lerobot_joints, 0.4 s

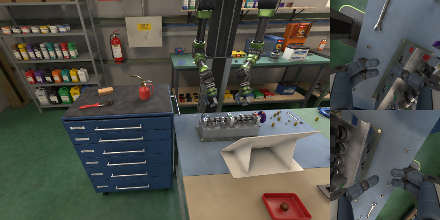R joints 2 -21 105 25 -50 139, 375 -194 158, 0 0 -100, -87 -49 0, 23, tips 0 -20 130, 12 19 130, -12 19 131. L joints -40 -12 97 -37 -66 -112, 374 55 156, 0 0 -100, 95 31 0, 22, tips 0 20 129, 12 -19 131, -12 -19 130. Torso joints 841. Base. Camera 1370 -577 802, -83 4 -56, 6 100 -2
{"right_j1.pos": 1.7, "right_j2.pos": -21.5, "right_j3.pos": 104.6, "right_j4.pos": 25.2, "right_j5.pos": -50.2, "right_j6.pos": 138.6, "right_grip.pos": 18, "right_thumb_x.pos": 0.0, "right_thumb_y.pos": -20.3, "right_thumb_z.pos": 129.7, "right_index_x.pos": 11.5, "right_index_y.pos": 19.3, "right_index_z.pos": 130.4, "right_middle_x.pos": -11.5, "right_middle_y.pos": 19.4, "right_middle_z.pos": 130.6, "left_j1.pos": -39.7, "left_j2.pos": -12.2, "left_j3.pos": 97.0, "left_j4.pos": -36.7, "left_j5.pos": -65.8, "left_j6.pos": -112.3, "left_grip.pos": 18, "left_thumb_x.pos": 0.0, "left_thumb_y.pos": 20.1, "left_thumb_z.pos": 129.3, "left_index_x.pos": 11.5, "left_index_y.pos": -19.3, "left_index_z.pos": 130.7, "left_middle_x.pos": -11.5, "left_middle_y.pos": -19.2, "left_middle_z.pos": 130.4, "t1.pos": 840.8, "forward.pos": 0.0, "left.pos": 0.0, "turn_left.pos": 0.0}

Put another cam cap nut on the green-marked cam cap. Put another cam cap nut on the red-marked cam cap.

{"right_j1.pos": -5.6, "right_j2.pos": -24.1, "right_j3.pos": 91.3, "right_j4.pos": 25.8, "right_j5.pos": -31.6, "right_j6.pos": 141.2, "right_grip.pos": 18, "right_thumb_x.pos": 0.0, "right_thumb_y.pos": -20.3, "right_thumb_z.pos": 129.6, "right_index_x.pos": 11.5, "right_index_y.pos": 19.4, "right_index_z.pos": 130.4, "right_middle_x.pos": -11.5, "right_middle_y.pos": 19.5, "right_middle_z.pos": 130.5, "left_j1.pos": -47.8, "left_j2.pos": -12.5, "left_j3.pos": 82.7, "left_j4.pos": -42.3, "left_j5.pos": -56.2, "left_j6.pos": -99.5, "left_grip.pos": 18, "left_thumb_x.pos": 0.0, "left_thumb_y.pos": 20.5, "left_thumb_z.pos": 129.2, "left_index_x.pos": 11.5, "left_index_y.pos": -19.5, "left_index_z.pos": 130.6, "left_middle_x.pos": -11.5, "left_middle_y.pos": -19.3, "left_middle_z.pos": 130.3, "t1.pos": 840.8, "forward.pos": 0.1, "left.pos": 0.0, "turn_left.pos": 0.0}
